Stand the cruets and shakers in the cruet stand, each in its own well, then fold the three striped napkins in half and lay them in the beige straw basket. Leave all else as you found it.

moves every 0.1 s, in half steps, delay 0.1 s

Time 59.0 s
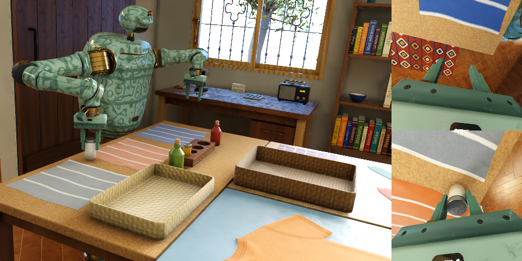C515 R416613579500600500401500489039e348551603 L509589741500600501409500541059e514535814

R581462520
R594468525
R603472527
R605474528
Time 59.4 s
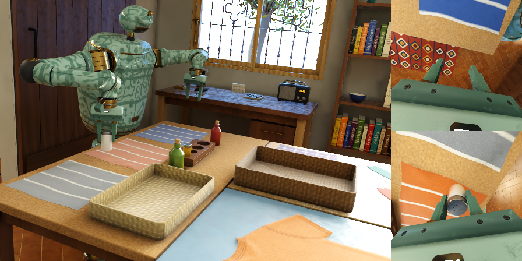C515 R434604584499600500401499489039e366545590 L509589741500600501409500541059e514535814

R605476528
R605476528e606458468
R607474526e606454479
R607474526e608458488
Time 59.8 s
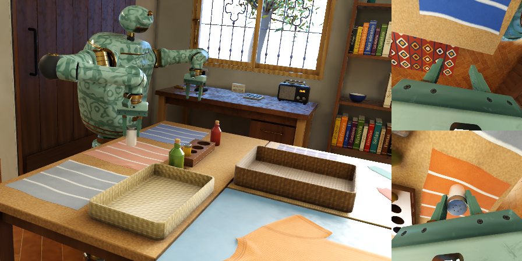C515 R454600589499600500401499489039e382539585 L509589741500600501409500541059e514535814

R605476528
R607474526
R605474526
R607476528
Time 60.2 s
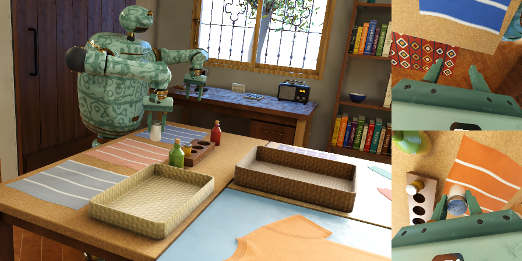C515 R479595595499600500401499489039e411530585 L509589741500600501409500541059e514535813

R605478526
R600484523
R590494522
R570516516
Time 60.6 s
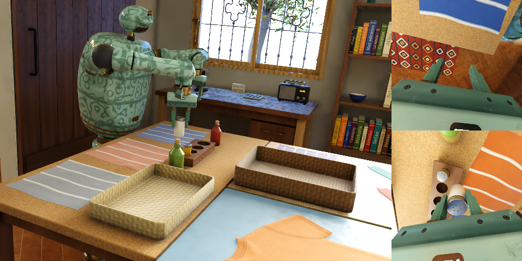C515 R499591600499600500401499489039e428528589 L509589741500600501409500541059e514535813

R550536511
R526552504
R510554500
R501542498
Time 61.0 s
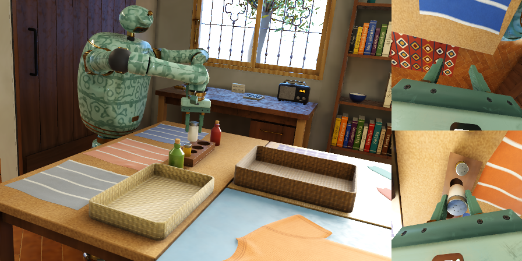C515 R510598603499600500401499489039e439532595 L509589741500600501409500541059e514535814

R500524498
R498510499
hold
hold
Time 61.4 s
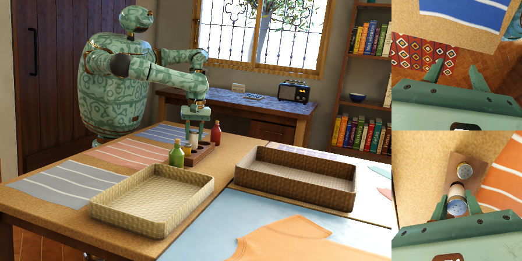C515 R510604602500600500401500489039e440535594 L509589741500600501409500541059e514535814

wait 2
R499500502
R499506502
R499512502
R498520500
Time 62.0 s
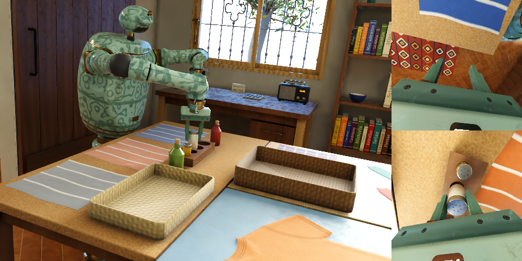C515 R510605603500600500401500489039e440535594 L509589741500600501409500541059e514535814

R498526500
R500528500
R500528500
R500520500
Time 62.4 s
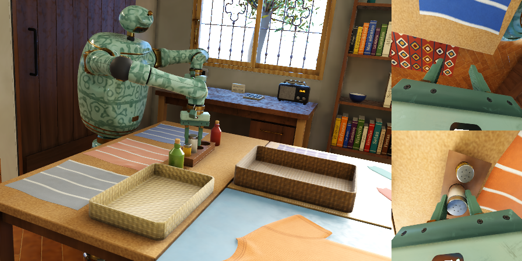C515 R510610603500600500401500489039e440538595 L509589741500600501409500541059e514535814

R498512500
R499506502
hold
R500498500502500500500
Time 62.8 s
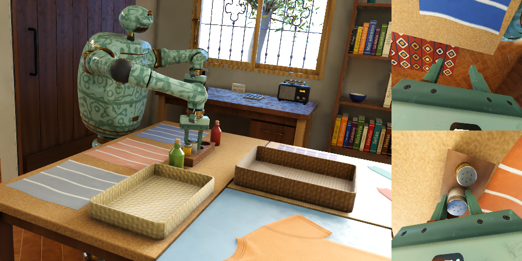C515 R510614603500600499401500489039e440540595 L509589741500600501409500541059e514535814

hold
hold
hold
R498496500500500500517
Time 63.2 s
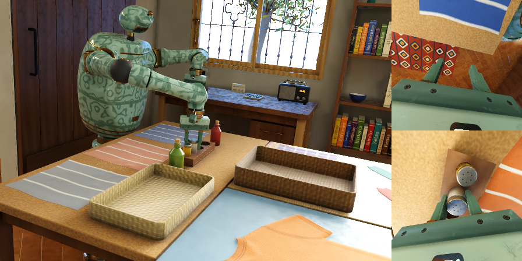C515 R510614603500600500401500489039e440540595 L509589741500600501409500541059e514535814

R498486500
R499470502
R499450502
R501434506
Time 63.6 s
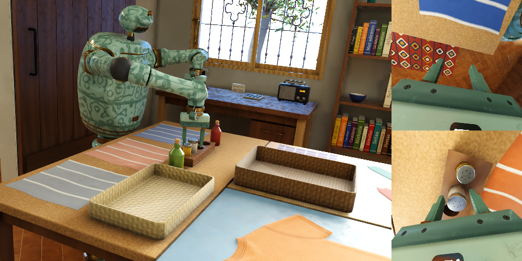C515 R510610603500600500401500489056e440539594 L509589741500600501409500541059e514535814

R506428517
R514432534498500500504
R526450557
R535468578
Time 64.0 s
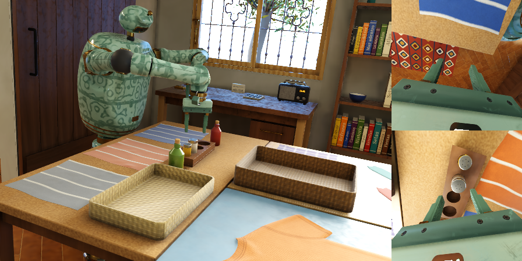C515 R512596608500600500401500489060e441531595 L509589741500600501409500541059e514535814

R542484591
R546490598502500500506
R547494602
R547494602500500500503
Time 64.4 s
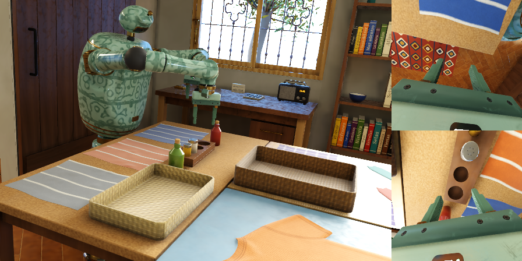C515 R523592629500600500401500489066e454529607 L509589741500600501409500541059e514535813

R547494602
R545492600500500500503
R540494591
R535494576
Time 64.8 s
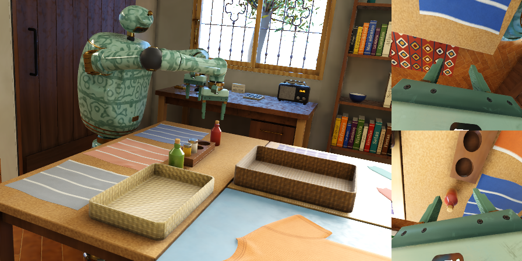C515 R532591648499600500401499489072e464529619 L509589741500600501409500541059e514535813

R526496556
R517496535
R508498517
hold
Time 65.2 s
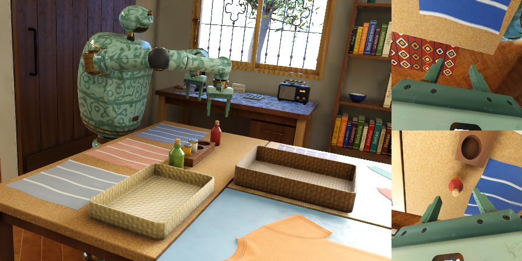C515 R537591658500600500401499490072e470530630 L509589741500600501409500541059e514535813

hold
hold
hold
R498508500
R498520500
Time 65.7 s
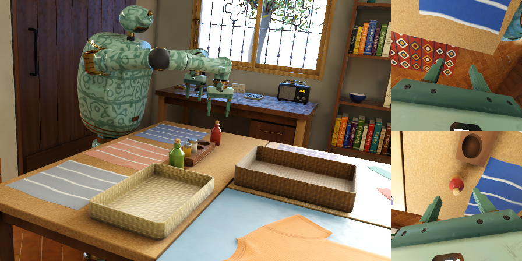C515 R537591658500600500401500489072e470530631 L509589741500600501409500541059e514535814

R500538500
R502554500
R500566502
R500570500
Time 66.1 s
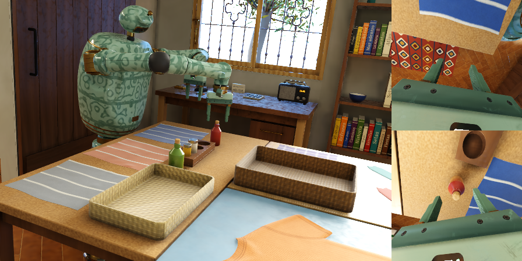C515 R537598658500600500401500489072e471534631 L509589741500600501409500541059e514535814

R500566500
R500558500
R498542500
R498526500
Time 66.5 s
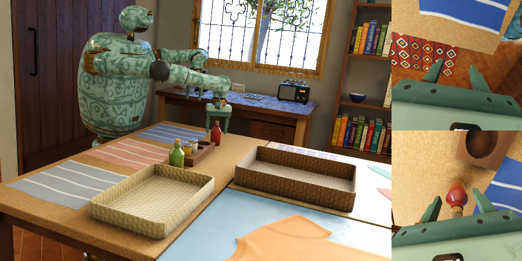C515 R537612659499600500401499489072e472542632 L509589741500600501409500541059e514535814

R498512500
hold
hold
R500498500502500500467
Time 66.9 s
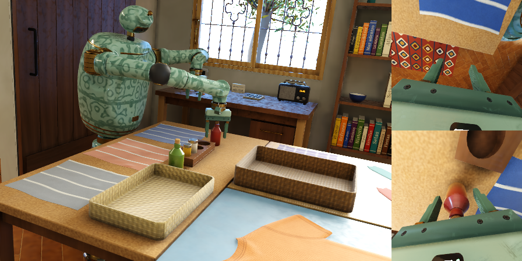C515 R537616659500600500401500489072e472545632 L509589741500600501409500541059e514535814

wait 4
R498500500500500500492
hold
hold
R498488500
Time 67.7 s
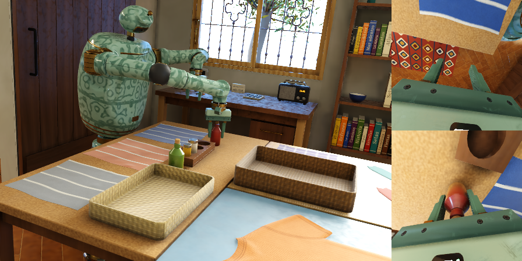C515 R537616658500600501401500489047e472545632 L509589741500600501409500541059e514535814

R498474500
R497456495
R493444487
R485440471
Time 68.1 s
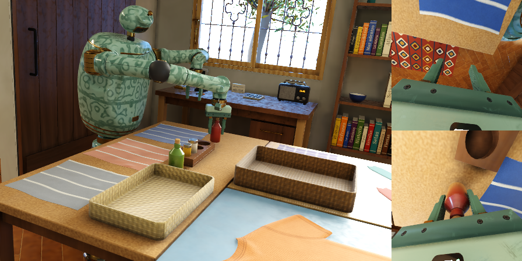C515 R537610658500600501401500489047e471542631 L509589741500600501409500541059e514535814

R475448455
R463466433
R455482416
R450492405
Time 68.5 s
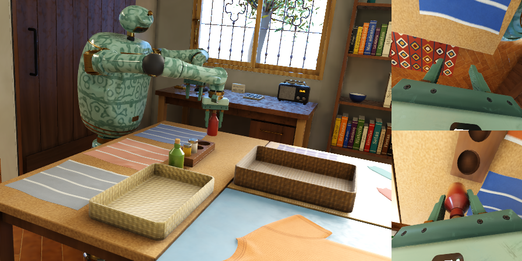C515 R531601647500600501401500489047e466535621 L509589741500600500409500541059e513535814

R450494403
R451500407
R455504414
R463508431
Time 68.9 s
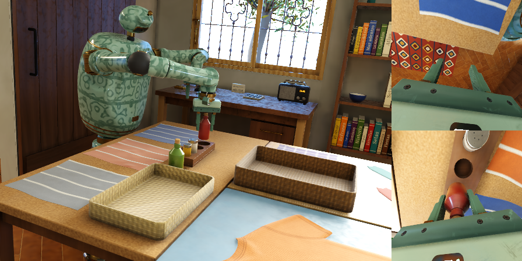C515 R521601627500600501401500489047e454533606 L509589741500600500409500541059e513535814

R473510449
R485510471
R493510487
hold
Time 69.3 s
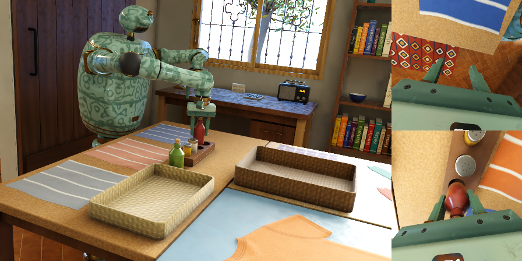C515 R516604617500600501401500489047e447534600 L509589741500600501409500541059e513535814

R498500500
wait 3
R500500500
R500506500
R500512502
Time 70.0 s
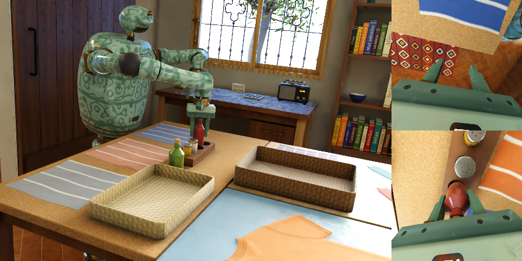C515 R516604617500600501401500489047e447534600 L509589741500600501409500541059e514535814

R500518502
R500524500
R500528500
R498528500500502498500
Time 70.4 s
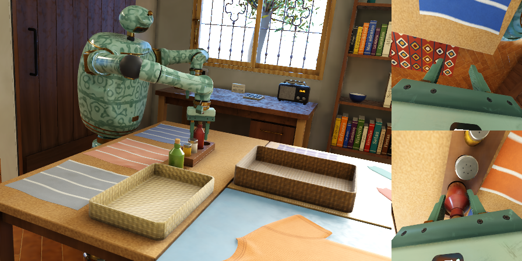C515 R516608617500600501401500489047e448537600 L509589741500600501409500541059e514535814

R498520500
R498512500
hold
hold
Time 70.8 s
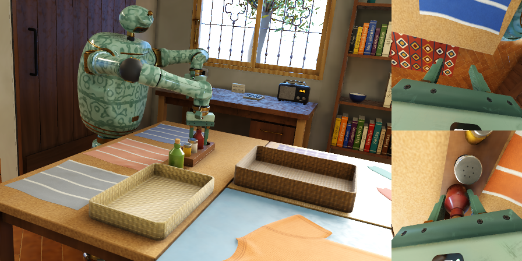C515 R516613617500600500400500490047e448539600 L509589741500600501409500541059e514535814

hold
R500498500500500500517
R500486500
R498470500
R495450495
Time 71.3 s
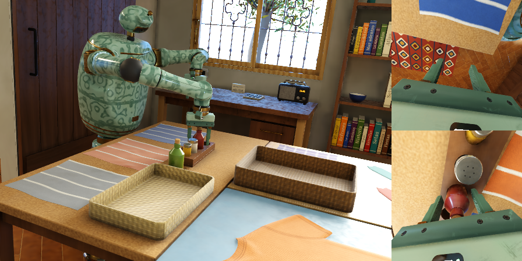C515 R516613617500600500400500490064e448539600 L509589741500600501409500541059e514535814

R492434485498500500500
R489422470
R483420455496500499504
R474424434494500499500
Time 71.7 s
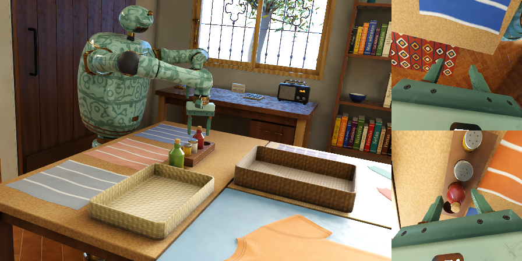C515 R515600614500600500400500490064e445532599 L509589741500600501409500541059e514535814

R469430421492500500503
R467432413492500500500
R468432411492500500500
R468432411492500500500
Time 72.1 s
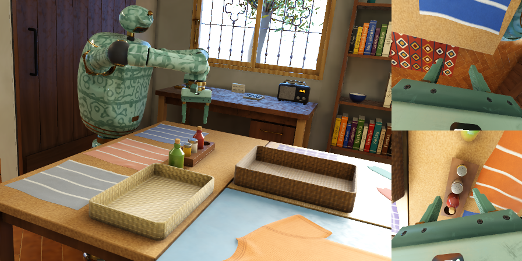C515 R509585599501600495401501490071e436524595 L509589741500600501409500541059e514535814

R466434411492500500505
R466434411490500500500
R466434411490500500503
R470444417492500500500
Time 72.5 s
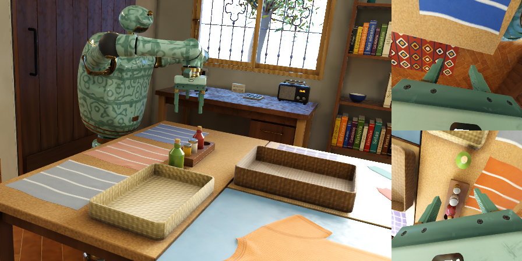C515 R502571580502599489401500490076e429517593 L509589741500600501409500541059e514535814

R474458426494500499500
R478490442494500499500
R484524459494500499500
R492562477
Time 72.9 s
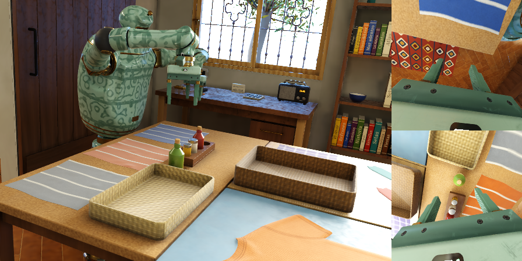C515 R497563564502599485401500490079e426514593 L509589741500600500409500541059e514535814

R498584490
R500588498
R500576502
R499554502
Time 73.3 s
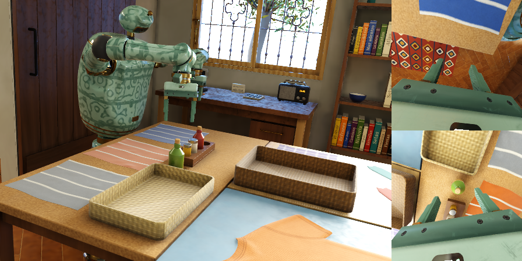C515 R496580561502598483401500490079e425524589 L509589741500600501409500541059e514535814

R499534502
R500516500
R500504500
hold
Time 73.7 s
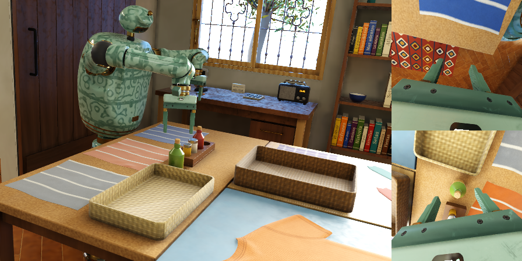C515 R495587561502598483401500490079e425526589 L509589741500600501409500541059e514535814

hold
R498508500
R498520500
R498538500
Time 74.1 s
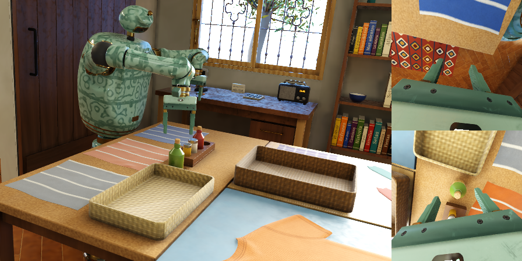C515 R495588561502598483401500490079e424526589 L509589741500600501409500541059e514535814

R499552502
R499566502
R500570500
R500566500
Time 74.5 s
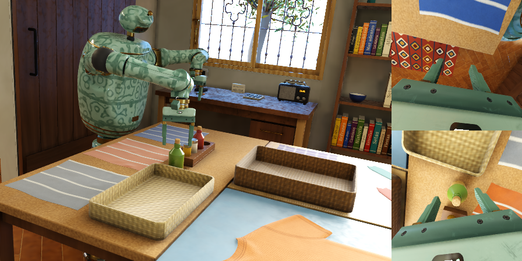C515 R495600561502598483401500490079e425531588 L509589741500600501409500541059e514535814

R500558500
R500542500
R500526500
R500512502
